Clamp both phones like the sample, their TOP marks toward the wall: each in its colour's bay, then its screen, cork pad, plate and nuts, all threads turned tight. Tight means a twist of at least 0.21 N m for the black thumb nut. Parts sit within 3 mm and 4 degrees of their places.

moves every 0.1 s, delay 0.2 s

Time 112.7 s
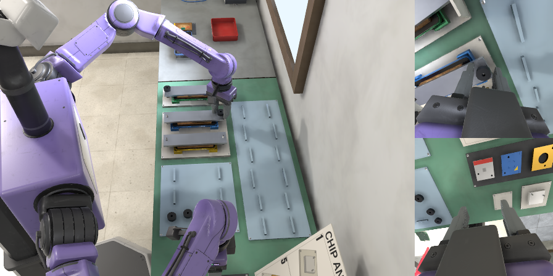C549 R503726348500600500506500400063e456689281 L512752500500600500592500460038e437661511

L500500500500481500480
L500499500500493500500
hold
hold
L500500500500503500500
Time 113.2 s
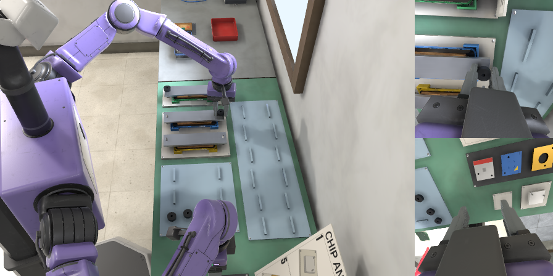C549 R503726348500600500506500400063e456690281 L512752501500600500600500492026e438658509

L500500500500516500500
L500500500500531500500e496510510
L500500500500548500500
L499500500499558500500
L499500500499564500500e495515512
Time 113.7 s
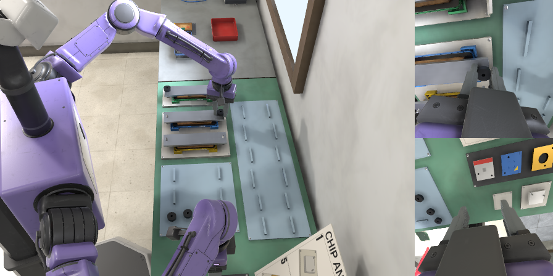C549 R503726348500600500506500400063e456689281 L512753501500600501593500462026e437660511

L499500500500565500500
L499500500500566500500e495516511
L499500500500566500500
L499500500500566500500e496515509
L499500500500566500500
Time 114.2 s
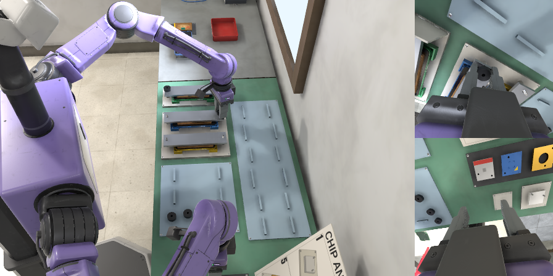C549 R503726348500600500506500400063e456690281 L512753501500600500521500402026e435667516

L499500500500565500500e496516508
L499500500500566500500
L499500500500566500500
L499500500500566500500e498514505
L499500501500566500500
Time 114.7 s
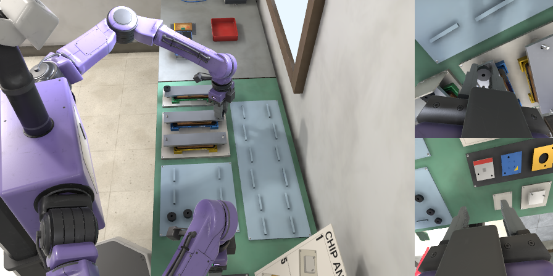C549 R503726348500600500506500400063e456690281 L512753500500600500429500429026e433673519

L499500501500563500500
L500500501500551500500e497509503
L500500501500536500500
L500500501501526500500
L500500501501522500500
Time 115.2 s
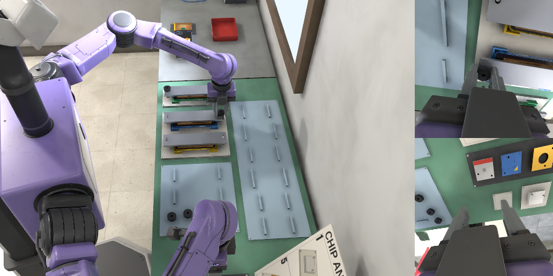C549 R503726347500600500506500400063e456689281 L512753500500600500400500505026e432677520

L500500501500522500500
L500500501500520500500e498507502
L500500501500515500500
hold
hold
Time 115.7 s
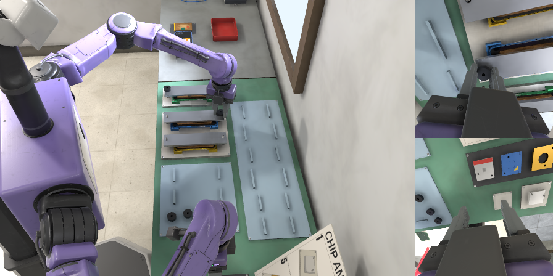C549 R503726348500600500506500400063e456690281 L512753501500600500406500535027e432679521

hold
L499500499500501500511
hold
hold
hold
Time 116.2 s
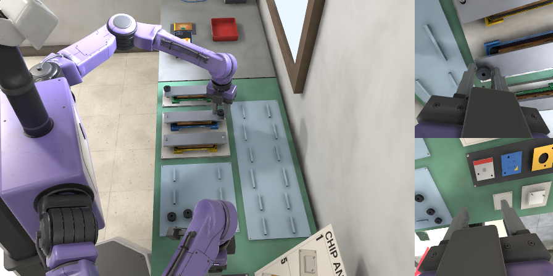C549 R503726348500600500506500400063e456690281 L511753501500600500407500537038e432680521

L500498500
L500492500
L499484497500499500500
L495479483500496500500
L490478466500491500500
L485485448500479500500
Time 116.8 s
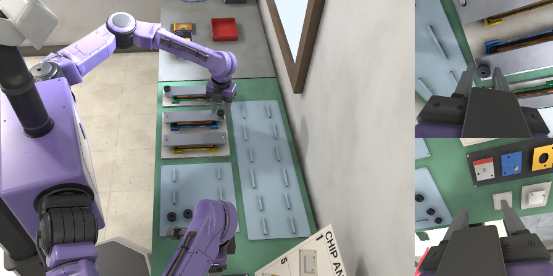C549 R503726348500600500506500400063e456690281 L511748499500600500407500536038e431677521

L483492437500465500500e507480490
L481498432500452501500e513480484
L480500431500445501500e516478479
L480500432499441500500e518475474
L480500432499440500500e518472469
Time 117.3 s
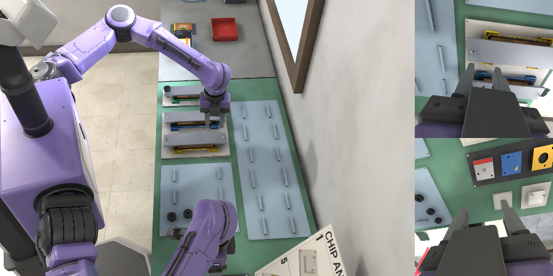C549 R503726348500600500506500400063e456689281 L504745473500600501401500485038e435668516

L480499432499439500500e519471463
L480499432499439501500e520471457
L480500432500439500500e518471452
L481500432500439500500e516471446
L480500432500440500500e513472441
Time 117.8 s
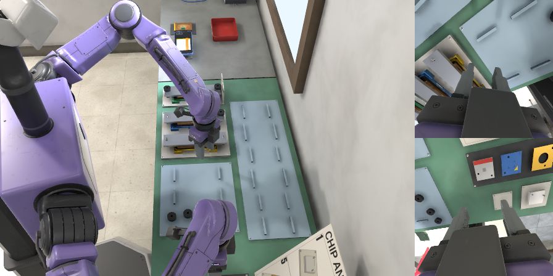C549 R503726348500600500506500400063e456689281 L496745444500600500451500413038e444655499

L480500432499441500500e509474437
L480500431499448500500e505479436
L481504433499457500500e503487438
L484515443499472500500e505500447
L488528457499485500500e508511458
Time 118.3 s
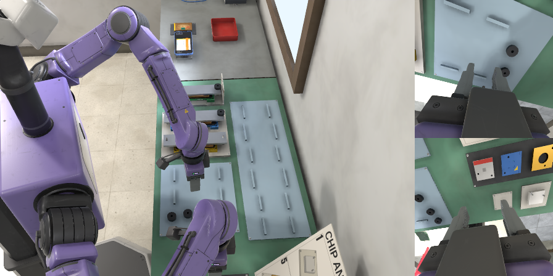C549 R503726348500600500506500400063e456689281 L488745414500600501531501405038e448645472

L493532476e509516474
L498528490e508515486
L500517498e505509496
Le503505499
hold
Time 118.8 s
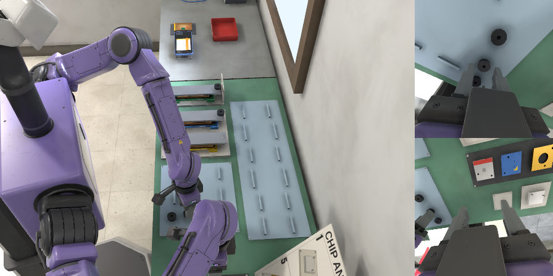C549 R503726348500600500506500400063e456689281 L485756402499600500544501410038e451650460

hold
hold
L500505500e502505501
L500511501e505510502
L500514501e506513503
L501513501e506512503
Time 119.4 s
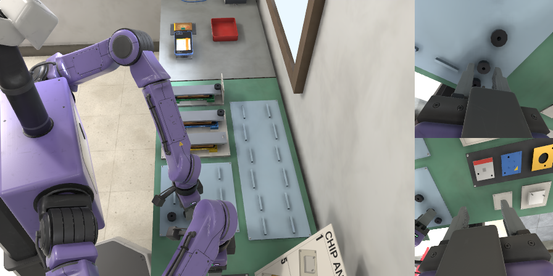C549 R503726348500600500506500400063e456690281 L485757402500600500543500410038e452652460

L500509500e504508502
Le502504501
hold
L500499500500500499480
L500499500
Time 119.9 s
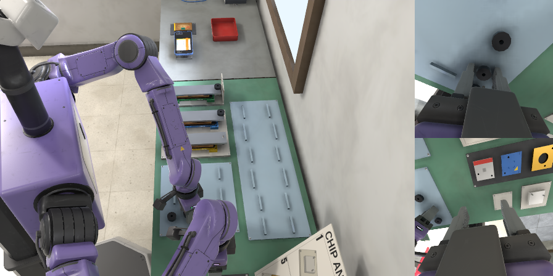C549 R503726348500600500506500400063e456689281 L485762403500600500543500410038e454655461

hold
hold
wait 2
L500492500
L500483500
L500466502e492483511
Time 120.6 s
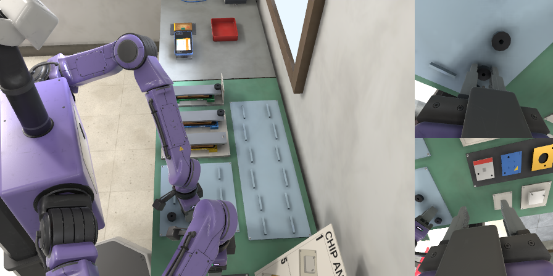C549 R503726348500600500506500400063e456689281 L485762402500600500543500410026e453654461

L499455507500498500500e488477517
L495456525500493501500e483471528
L490467545500485501500e478468537
L486483562500473501500e474469540
L485493569500463501500e471471538
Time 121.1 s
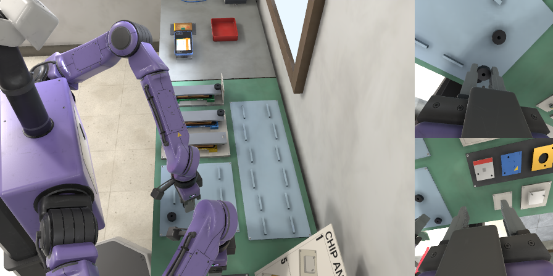C549 R503726347500600500506500400063e456690281 L484747407501600500547500412026e447644470

L484499571501456501500e469473533
L485500571501453501500e468474529
L484500571501452500500e467476526
L485500572500451500500e466479524
L484500573500451500500e466482522
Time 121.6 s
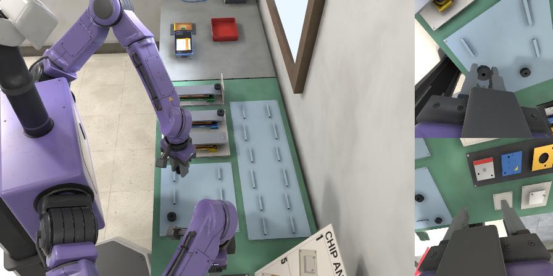C549 R503726348500600500506500400063e456689281 L477744436500600500587500452026e434632484

L484501573500451501500e466485519
L484500572501451501500e468487516
L484501572501452501500e470490514
L485500572501455500500e472492515
L485501571501460500500e474495516
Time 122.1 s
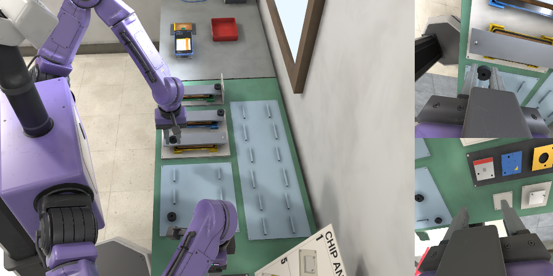C549 R503726348500600500506500400063e456690281 L470744467500600499598500522026e419626493

L486503566501471500500e479499517
L487506557501481501500e485504517
L491511540
L495514522
L499512509501499500500
